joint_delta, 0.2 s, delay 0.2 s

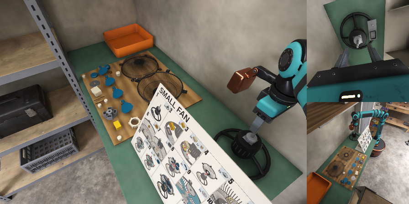R joints 0 4 86 0 90 -43, 701 -1 201, 0 0 -100, -68 73 0, 56. Base. Camera 351 234 637, 64 19 -74, 23 -97 -5

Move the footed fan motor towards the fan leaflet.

R500499548500453500500
